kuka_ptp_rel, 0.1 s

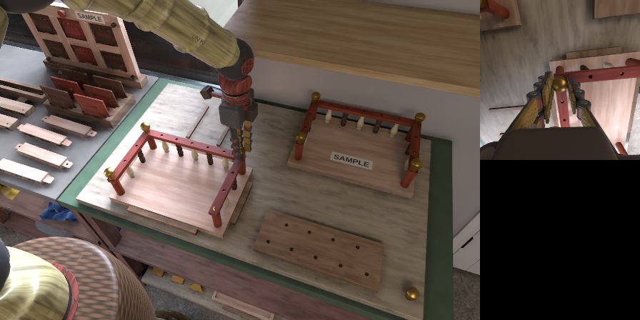R joints 37 17 33 88 0 42 72, 490 -343 948, 0 0 -100, -95 32 0, 24. Torso joints 252. Camera -93 -439 1623, 62 11 -77, 11 -99 -5

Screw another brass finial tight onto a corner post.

PTP_REL {A1 -0.12, A2 -0.23, A3 0.13, A4 0.23, A5 -0.37, A6 -0.49, A7 11.79}
GRIP(14.4)
